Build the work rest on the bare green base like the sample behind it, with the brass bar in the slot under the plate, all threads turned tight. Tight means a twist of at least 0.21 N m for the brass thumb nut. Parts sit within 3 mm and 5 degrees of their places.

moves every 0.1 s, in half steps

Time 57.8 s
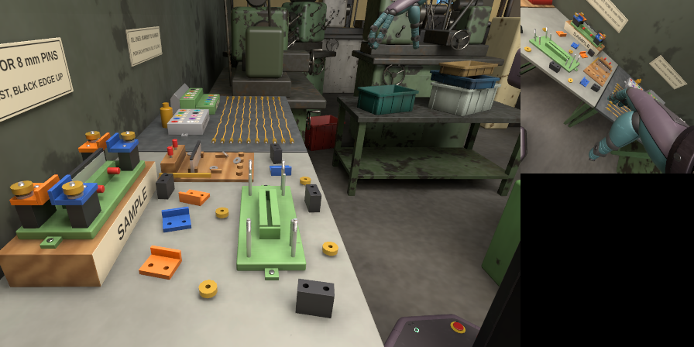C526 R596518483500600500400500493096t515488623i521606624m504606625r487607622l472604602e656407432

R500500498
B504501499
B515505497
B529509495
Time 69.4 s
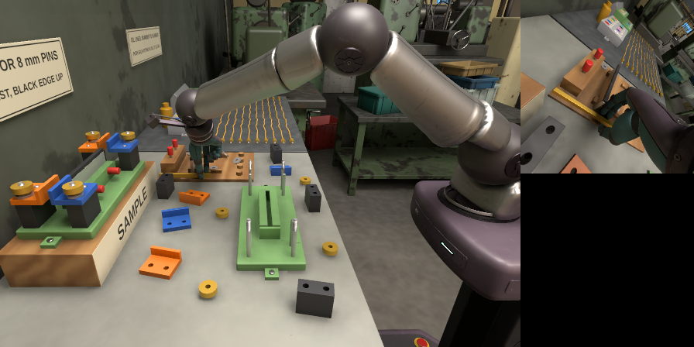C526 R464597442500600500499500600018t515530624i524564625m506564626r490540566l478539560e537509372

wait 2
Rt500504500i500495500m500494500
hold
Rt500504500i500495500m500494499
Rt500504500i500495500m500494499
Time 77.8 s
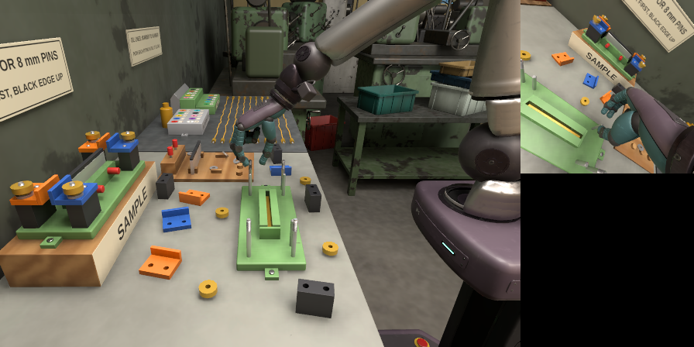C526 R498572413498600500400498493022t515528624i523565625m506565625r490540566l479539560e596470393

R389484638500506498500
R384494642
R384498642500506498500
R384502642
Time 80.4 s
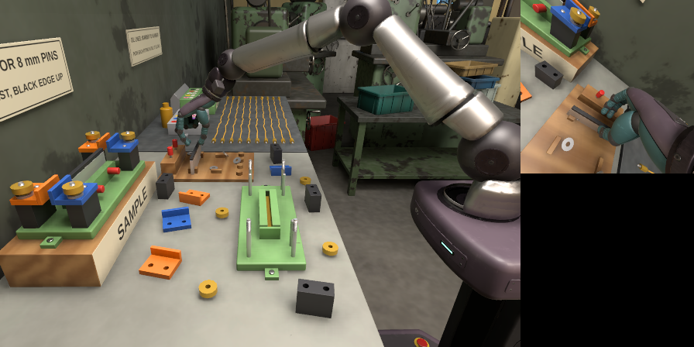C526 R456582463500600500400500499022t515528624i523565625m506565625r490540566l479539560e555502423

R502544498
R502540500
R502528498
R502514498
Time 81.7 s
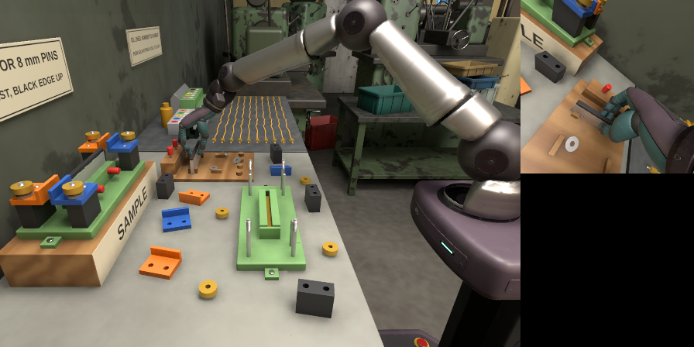C526 R456590463500600500400500499008t515534624i524558626m506558625r490540566l479539560e554505425

Rt500504500i500495500m500495500
Rt500501500i500497500m500499500
Rt500508497i499496498m499497498r500500499l500500499
Rt501516494i498494497m499494496r500500497l500500497
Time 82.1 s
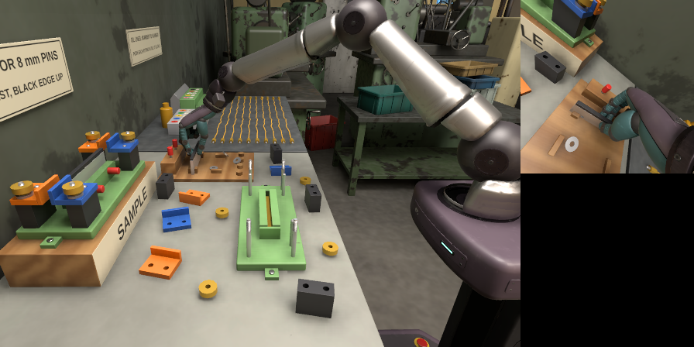C526 R456590463500600500400500499004t515536624i524555626m506556625r490540565l479539559e554505425

Rt502521492i498491496m499491495
Rr500500497l501500497
Ri498490496m500491496r500500497l501501497
hold
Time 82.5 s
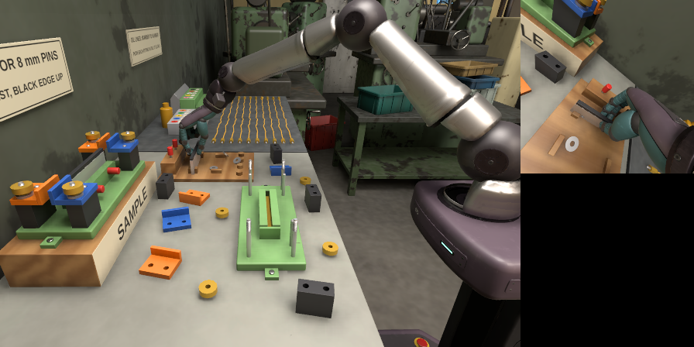C526 R456590463500600500400500499003t515537624i523555625m506555625r490540561l479540555e554505425

Rr500500497l500500498
Rr500500497l500500498
hold
R502496498r500501498l500501498
R502492498
R502480498
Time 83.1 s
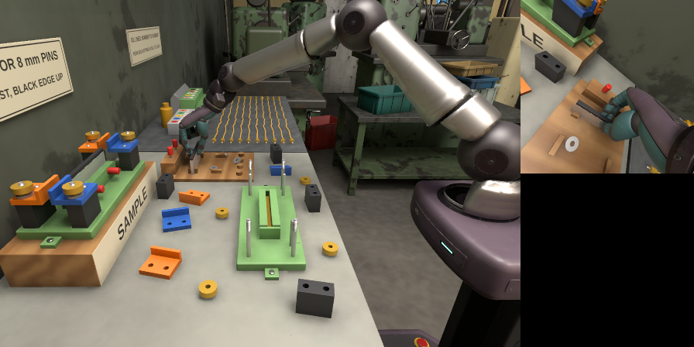C526 R456590463500600500400500499003t515537624i523555625m507555625r490541558l479541552e554505425

R502460498r499501499l500501499
R513436484502500498500
R529418458503500492500
R553412423504502486500r500501499
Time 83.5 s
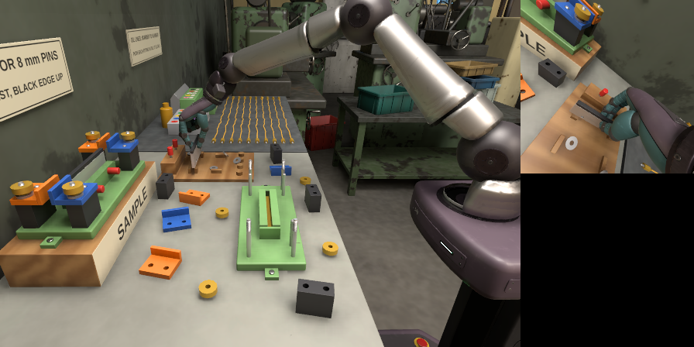C526 R457584462501600500400501499003t515537624i523555625m507555625r490541557l478541552e556500422

R572422394507502483500
R587438372507502483500
R597454362507500481500
R600462358505500483500
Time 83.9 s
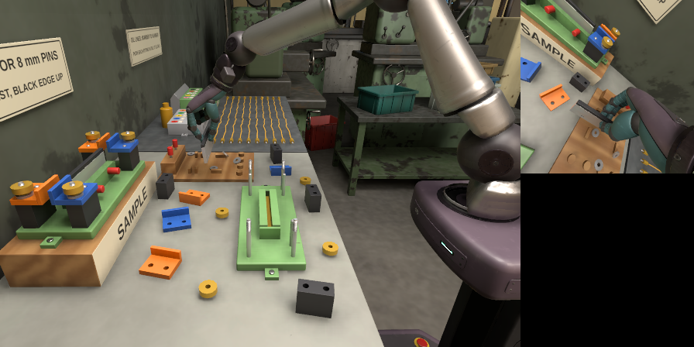C526 R470572443511599504401511500003t515537624i523555625m507555625r490542556l478542551e566485406

R600466354505500483500
R602468356505500483500
R602468356505500483500
R602474356507502481500
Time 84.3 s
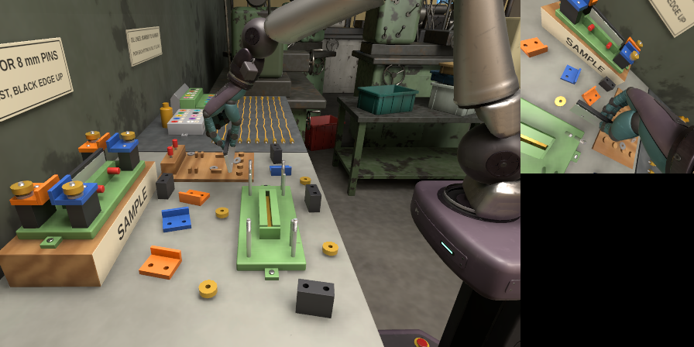C526 R486567419520598507402520501003t515537624i523555625m507555625r490542556l478542551e579475391

R600486356507502479500t502518493m498490495r500501499
R590508370507502479500
R571538398507500481500
R549556433504500485500
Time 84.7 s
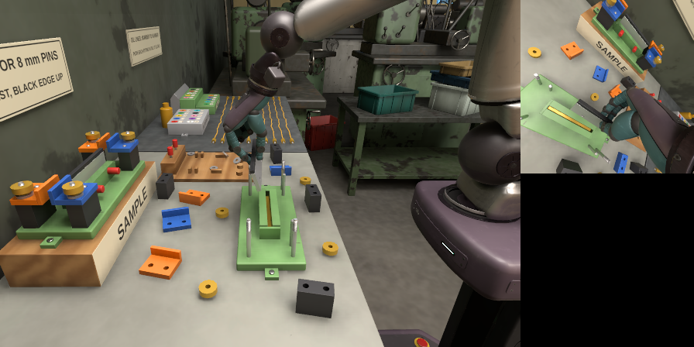C526 R501568398530595511405530503003t515537624i523555625m505555625r490543556l478542551e590471383

R526558462
R513544484501500494500
hold
R504508499
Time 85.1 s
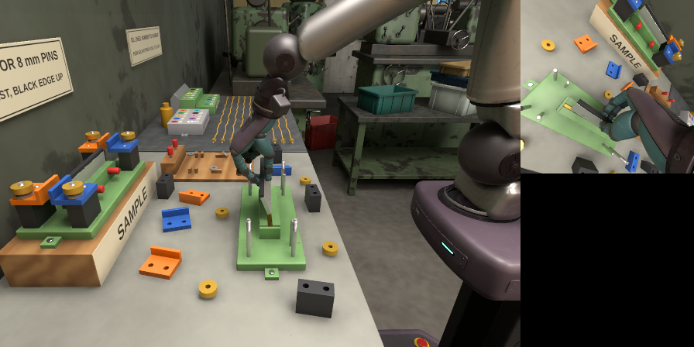C526 R504576393534593512406534503003t515537624i523555625m505555625r490543556l478542551e588471382

hold
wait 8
R502498502
R501498504
hold
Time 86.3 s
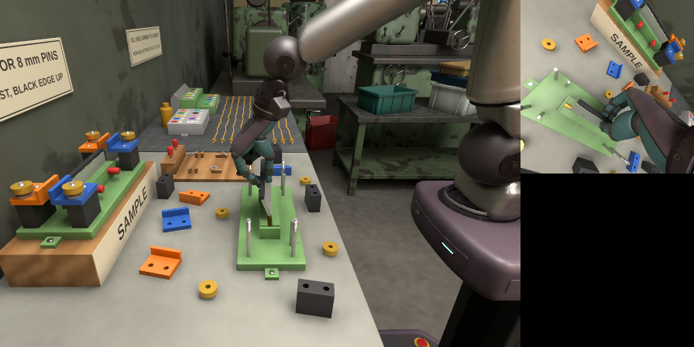C526 R505576393534593512406534503003t515537624i523555625m505555625r490543556l478542551e587471382

hold
hold
hold
R502500500500498500500
R502502500502496500500
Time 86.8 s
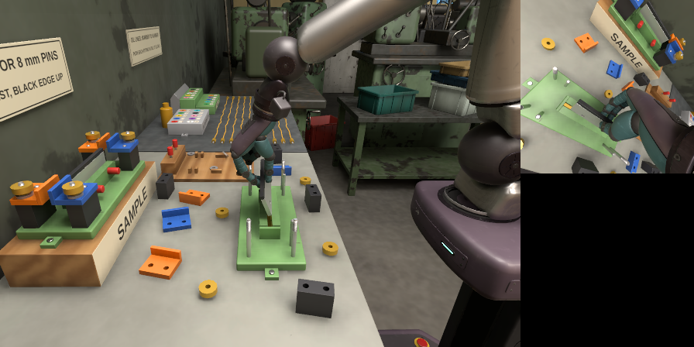C526 R505577394534593512406534503003t515537624i523555625m505555625r490543556l478542551e587471382

R502504500t501518493
R502504500502496502500
R502506500
R502506498
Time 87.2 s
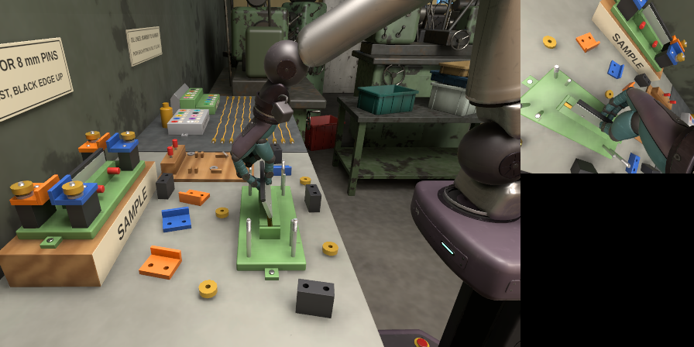C526 R505578394533593514406534501003t515537624i523555625m505555625r490543556l478542551e587472382

R501506496500498500500
R501504494
R499502492
R500500490
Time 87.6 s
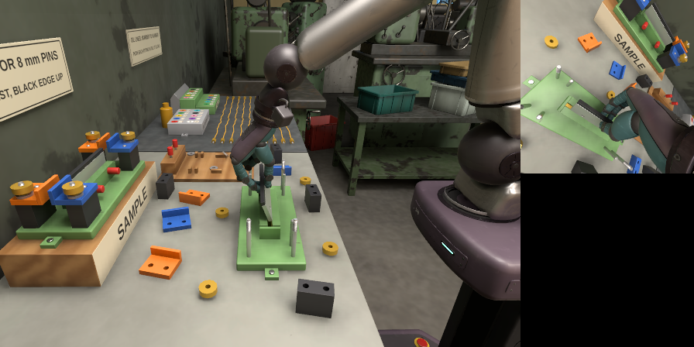C526 R504579393533593514406534500003t515537624i523555625m505555625r490543556l478542551e586472382

R502498490499500506500
R504496490500498514500
R511496492500496526500
R519496493500496536500
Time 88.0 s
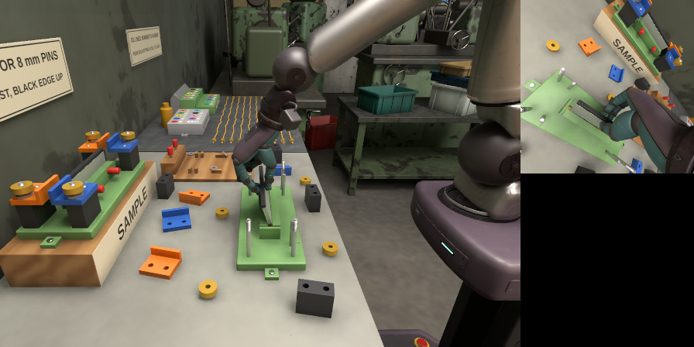C526 R504580391527595514404528500003t515537624i523555625m505555625r490543556l478542551e589471381

R523496496500496540500
R525498496498496538500
R520500499499496532500
R516502501498496526500
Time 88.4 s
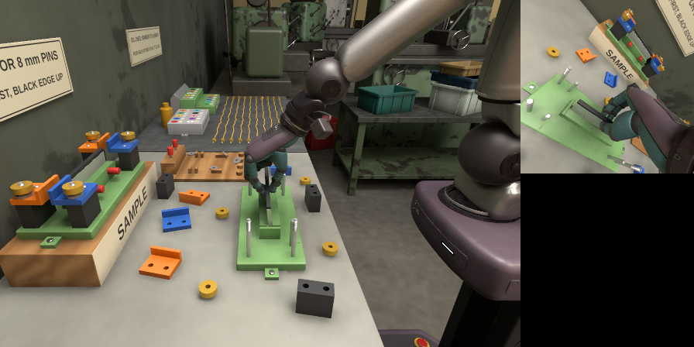C526 R507580390504599514400505497003t515537624i523555625m505555625r490543556l478542551e598469381

R510500500499498516500
hold
hold
hold
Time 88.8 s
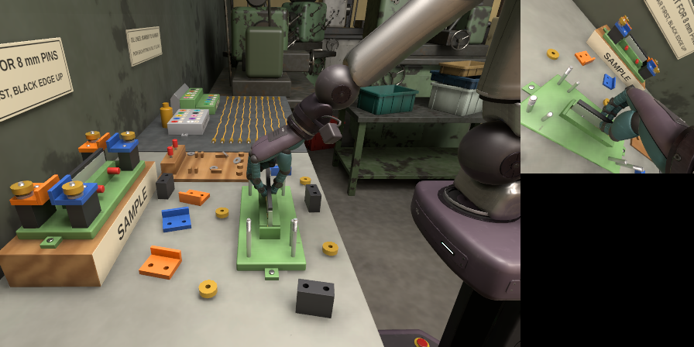C526 R508581390499599514400500496003t515537624i523555625m505555625r490543556l478542551e600469381

hold
R504500501498500502500
R504504499495500503500
R504506501493500503500
R502506500491500503500
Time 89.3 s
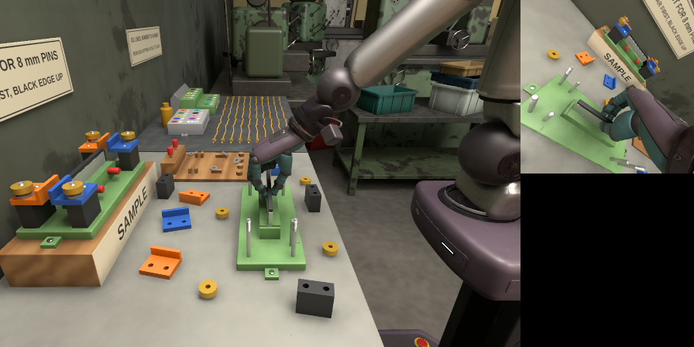C526 R508582390498599512400499496003t515537624i523555625m505555625r490543556l478542551e600469382

R502506502490500500500t500518493
R501506504490500500500
R501504504490500500500
R501504506490500500500
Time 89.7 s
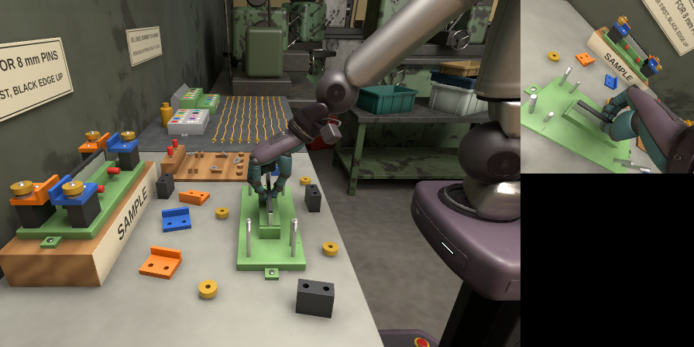C526 R508583390498600507400498497003t514537624i523555625m505555625r490543556l478542551e599469385

R503504507492500501500
R503504507492500501500
R501504506494500501500
R501504504
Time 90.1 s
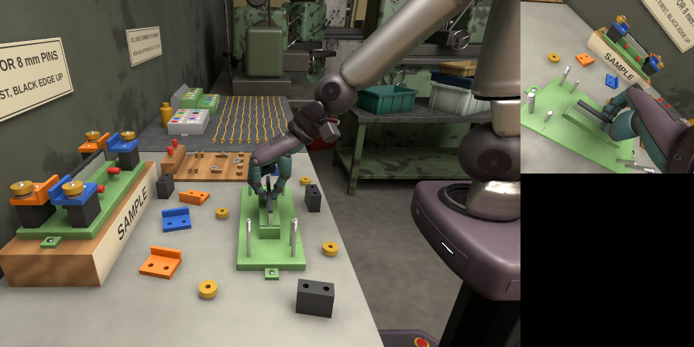C526 R508584391498600502400498497003t514537624i523555625m505555625r490543556l478542551e598470390

hold
hold
hold
hold
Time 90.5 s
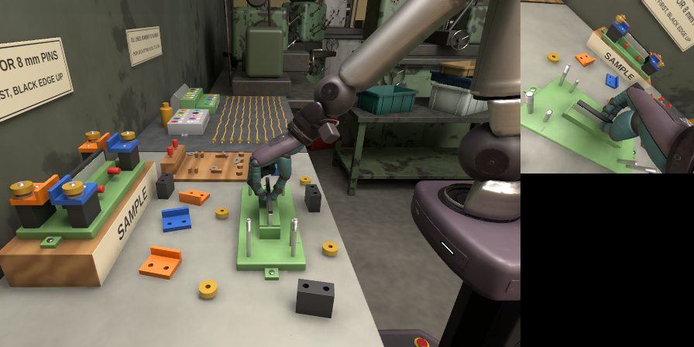C526 R508585391497600501400498497003t514537624i523555625m505555625r490543556l478542551e597470391

hold
hold
R502498500
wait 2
R502502500t500509497i499495498m500495497
Rt500499500i500499500m500499500
Rt500498500i500502500m500502500
Rt500496500i500505500m500504500
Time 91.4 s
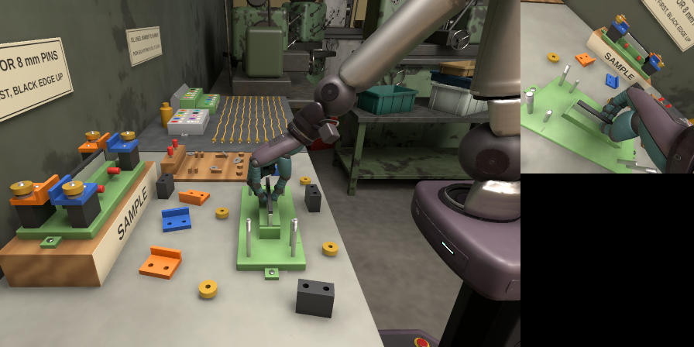C526 R508585391497600501400497497006t514535624i523556625m505556625r490543556l478542551e597470391

R504500501t500493500i500509500m500509500r500499502l500499502
Ri500508500m501509500r500497503l500499504
Rt501496500m501505500r500498506l500499503
Rt501499500i501501500r500499504l501499505
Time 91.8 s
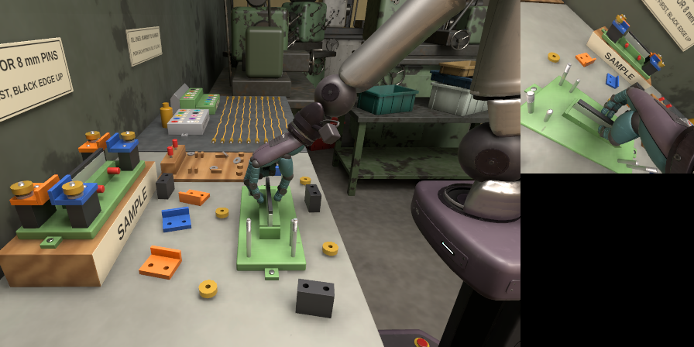C526 R508585391497600501400498497021t515529624i523565625m506565625r490540560l478540555e597470391

Rr500500503
Rr500500502l501499504
R502492500r500500502
R502480500r500500502
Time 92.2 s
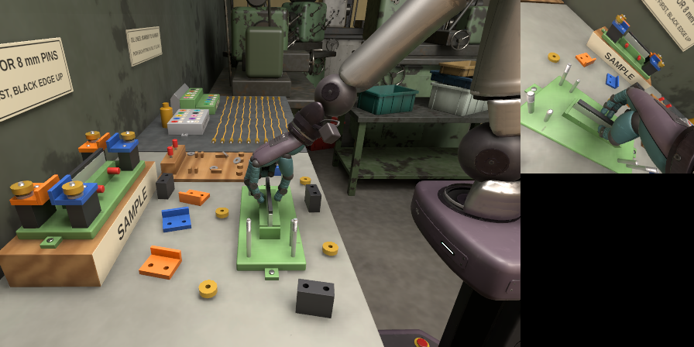C526 R508585391498600501400498497020t515529624i524564625m506564625r490540563l479539559e597470391

R502468500r500500502l500500501
R502464500r500500502
R502468502r500500502
hold
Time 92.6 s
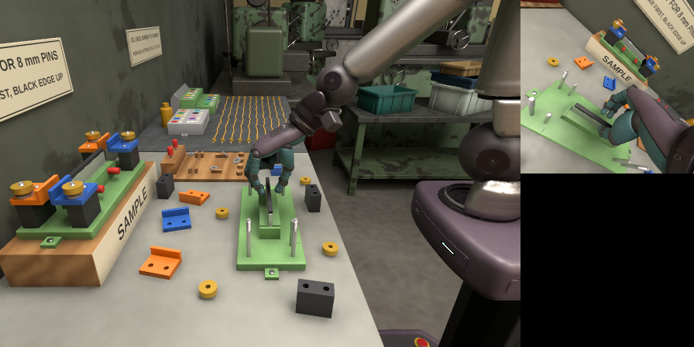C526 R508580391497600501400498497020t515529624i524564625m506564625r490540565l479539559e601469388

R500490502
hold
hold
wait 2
Rt500496501i499506501m500497498
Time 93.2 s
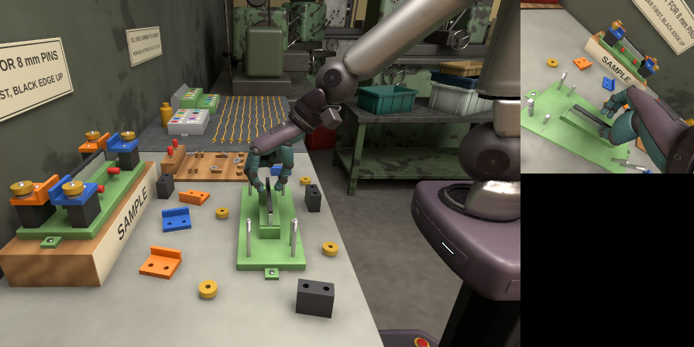C526 R508579391497600501400498497020t515529624i524564625m506564625r490540566l479539560e602469387

Rt500484503i498520503m499485486
Rt500469501i497532501m499479468
Rt500465498i494533498m500485459
Rt500473496i494523496m501494464
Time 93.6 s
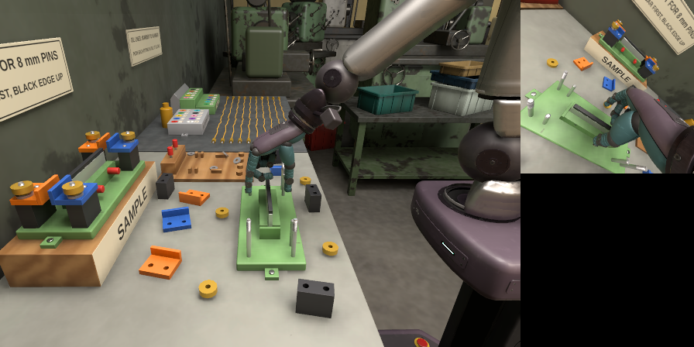C526 R508579391497600501400498497052t515502626i521594627m505544595r490540566l479539560e602469387

Ri494511497m501500481
Ri497504498m501499492
Rm500500497
R502496502t500509501i499495501
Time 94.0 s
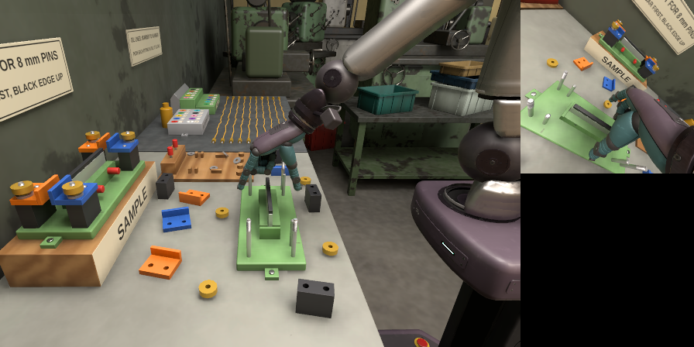C526 R508579391497600501400498497071t515488623i515605624m506543575r490540566l479539560e602469387

R497484504504502499500t500511502i499483502
R489470508509502495500t500515501i500482502
R474462520519506493500t500512500i500487500
R460464534526508492500t500510500i500490500
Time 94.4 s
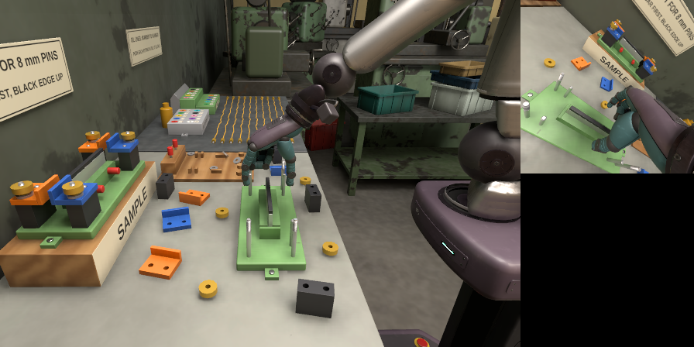C526 R506576392500600506400500498047t515503625i515587626m506544574r490540566l479539560e603469385

R441470551536512490500t500511500i500489500
R425476565542514489500t500512500i500488500
R411482577549516487500t500510500i500488500
R401488586551516488500t500509500i500494500
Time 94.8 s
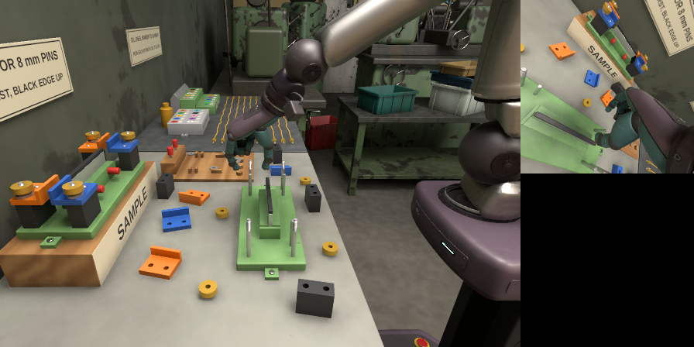C526 R496572402508596526400507505028t515516625i515574626m506544574r490540566l479539560e593470385

R397494589552514490500t500509500i500494500
R396498591552514490500t500501499i500495499
R396500591552512492500t501507498i501487497m500500498r500500498l500500498
R396502591550512492500t500502499i500497499m500500501r499500500l501500500
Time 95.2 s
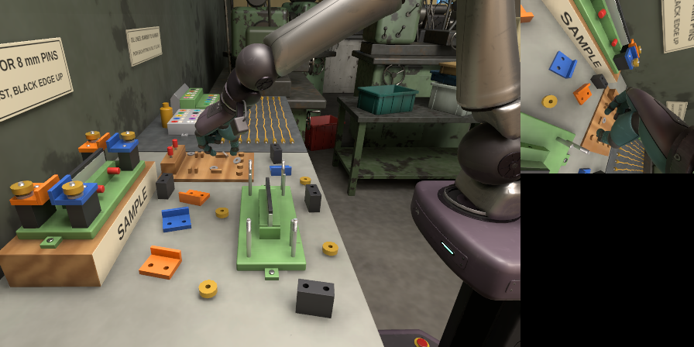C526 R479571417517585550402510515018t515522624i515567625m506544573r490540566l479539559e574476383

R396504591550510494500t501510498i501493498m500500499r500500499l500500499
R396504591550510494500t499501501i499505502m500500502r500500501l500500501
R398506591552510494500t500503500i500497500m500500499
R398508591554510492500t499496501i499504501m500500501r500500501
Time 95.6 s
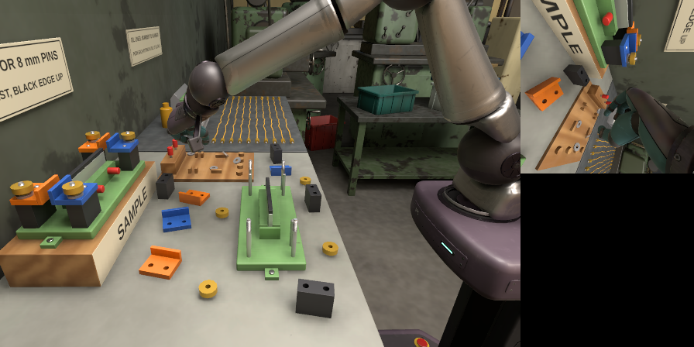C526 R463570433524567570403509524012t515527624i515565625m506544574r490540565l478539559e555488380

R401514587554508494500t500498501i500503501
R406522584554506494500i500504501
R417530578552506494500
R428540568547504495500
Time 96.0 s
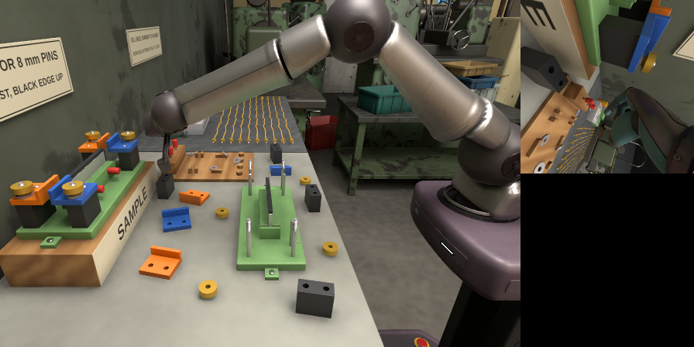C526 R447572447530543585405504531015t515525625i516568626m506544574r490540566l478539559e537508378

R447546550537504496500
R468548533527502498500
R485538518516500499500
hold
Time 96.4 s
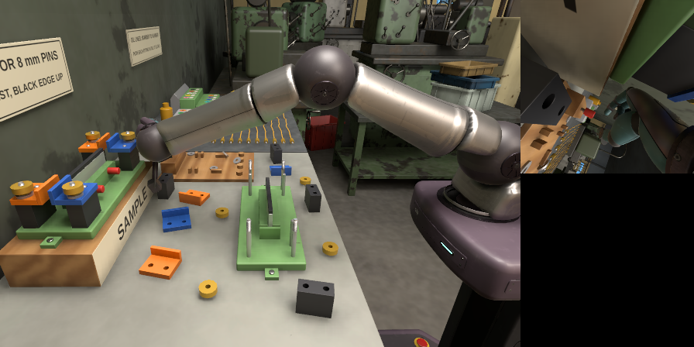C526 R440579454532527591406501533015t515525625i516568626m506544574r490540566l478539559e528524378

hold
hold
hold
hold
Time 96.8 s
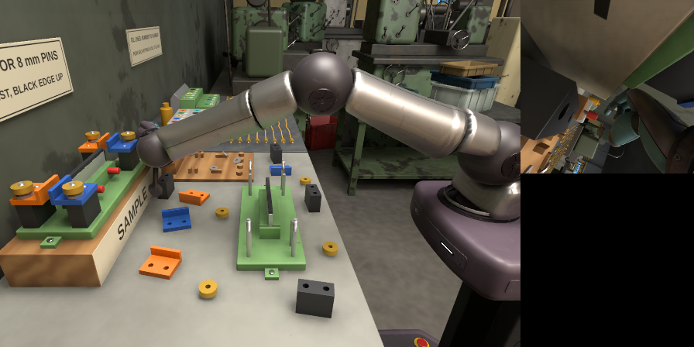C526 R440580454532526591406500533015t515525625i516568626m506544574r490540566l478539559e528526378

R504516503
R504530503
R504538503
R502534502
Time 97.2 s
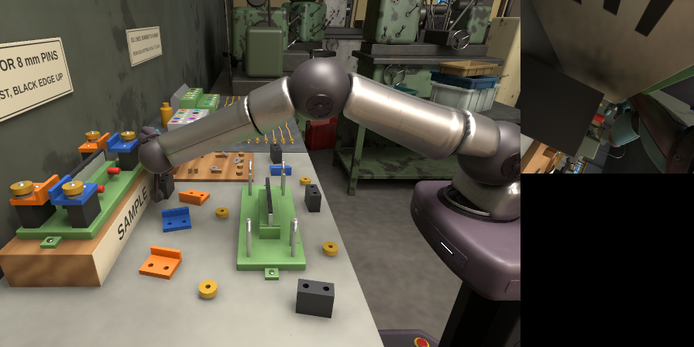C526 R440583454532526591406500533015t515525625i516568626m506544574r490540566l478539559e527528378

R502522500
hold
hold
hold
Rt500507500i500494500
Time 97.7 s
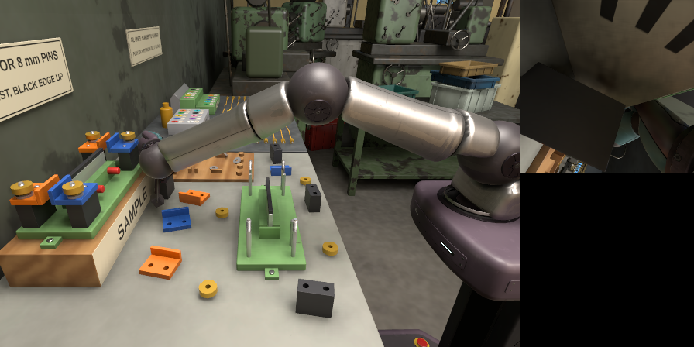C526 R440586454532526591406500533015t515525625i516568626m506544574r490540566l478539559e527530378

hold
Ri500494500
Rt500506500i500494500
Rt500505500i500494500
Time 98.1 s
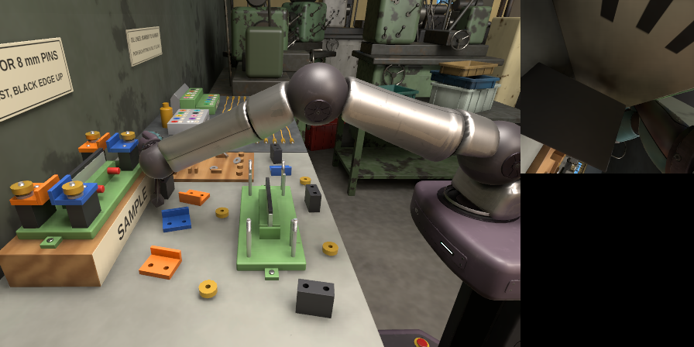C526 R440586454532526591406500533004t515533625i516561626m506544574r490540566l478539559e527530378

Rt500505500i501494500
Rt501504498i501495498
Rt501508497i502491497m500500498r500500498l501500498
R502496502t501512495i502488495m500500497r500500497
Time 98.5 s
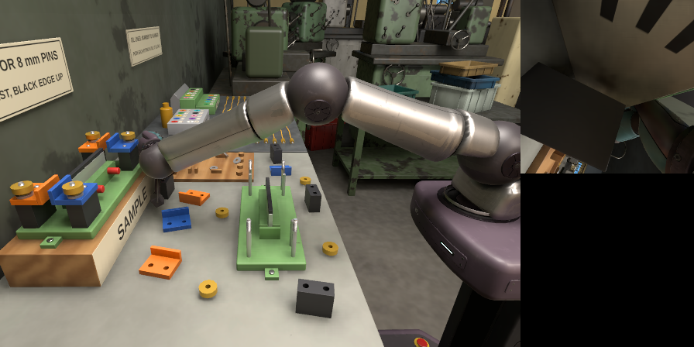C526 R440586454532526591406500533003t515533625i516559626m506544573r490540565l479539559e527530378

R502478502l501500497
R502452500500502502500t501513496i502488496m500500497r500500497
R505412493494502511500m500500497r500500497l501500497
R507384479488504522500m500500497
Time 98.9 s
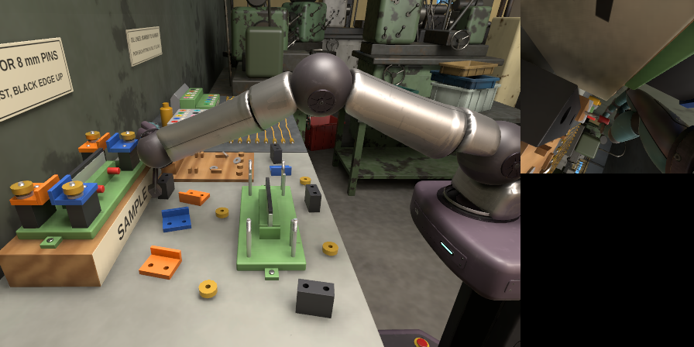C526 R440578454532528591406498534002t515534624i517559626m506544569r490540561l479539555e528526378

R513378443480506537500m500500497r500500497l500500498
R519392406474510549500m500500497l500500498
R530420373471512552500
R545448357472512550500m500500497r500501498l500501498
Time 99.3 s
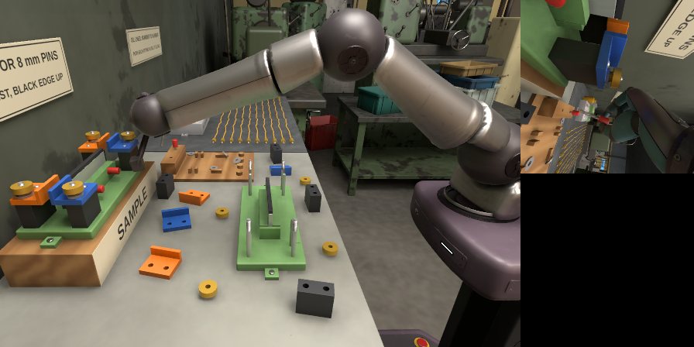C526 R443563439526548584411479540002t515534624i517559626m506544566r490540559l479539553e536511372

R576468364473514544500e575414435
R606478379473514542500e590406443
R635482404470520546500t502512497m500501498r499501498l500501499e608398458
R654486425466524551500
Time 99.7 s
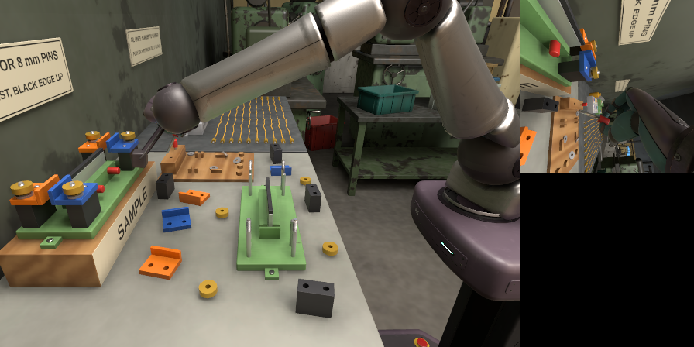C526 R459559419518566573422464551002t515534624i517559626m506545564r490541557l478541552e550495361

R665488443462526551500
R671490456462528549500r500502499l500501499
R674490465463528543500
R675492471463528539500
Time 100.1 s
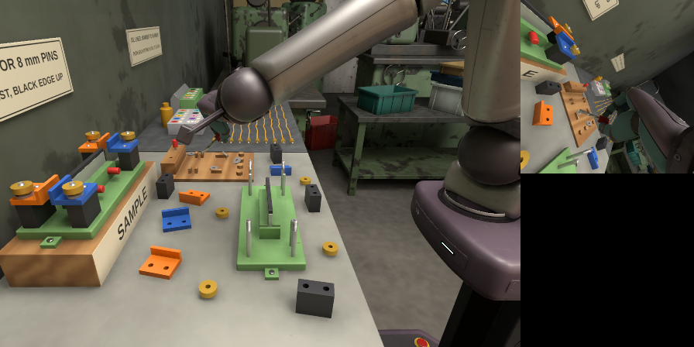C526 R485558410506582556441457569003t515534625i517559626m506545563r490543556l478542551e572480361

R676494475464528535500
R676494477464528533500
R675500479462528532500
R671514481460530532500
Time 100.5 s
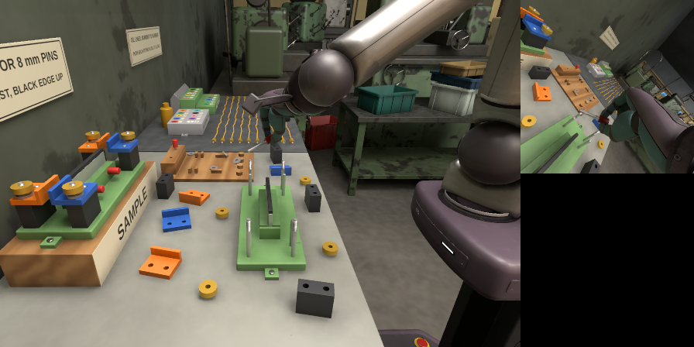C526 R513558405496592538461463584003t515534625i517559626m506545563r490543556l478542551e597470372

R654546484456534534500
R628582486452538535500
R584618491451538531500
R543642497451536527500
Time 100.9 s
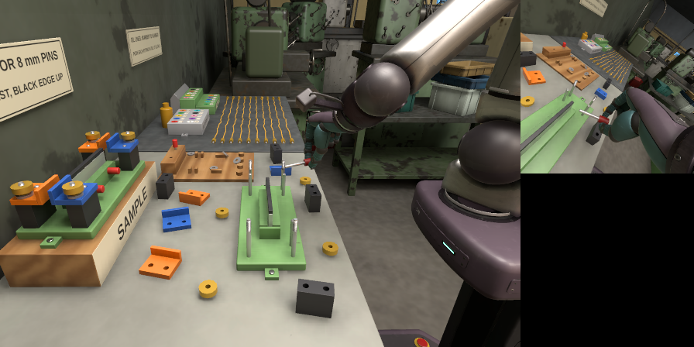C526 R531572401482597516484482597003t515534625i517559626m506545563r490543556l478542551e612468382

R514638502458530520500
R497620504467524515500
R489582502478516511500
R483550503487508506500t503512496
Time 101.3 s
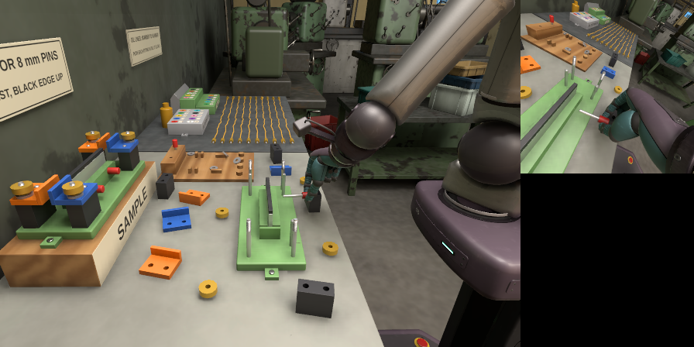C526 R530590401475597502498498600003t515534625i517559626m506545563r490543556l478542551e599469373

hold
R491508503
R498502502498500502500
hold
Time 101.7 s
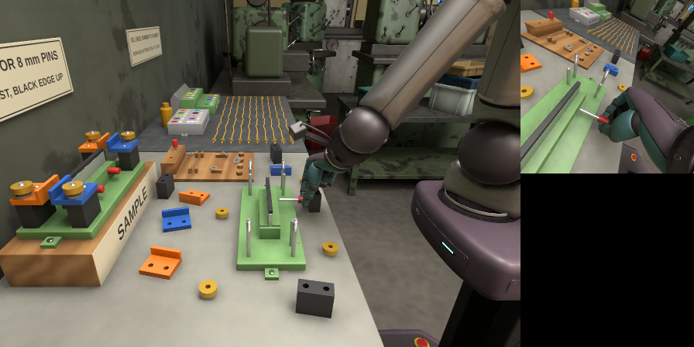C526 R529592401474597500498500600003t516534624i517559626m506545563r490543556l478542551e595470371

hold
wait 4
R499502504
R499504506
hold
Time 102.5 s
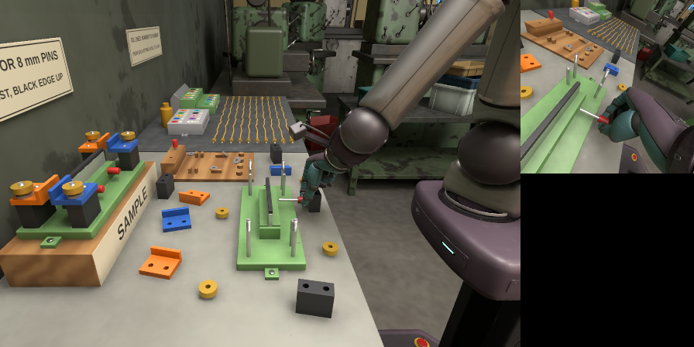C526 R529592401474597499498500600003t516534624i517559626m506545563r490543556l478542551e594470371

R497502504
hold
R496500501
R496498501
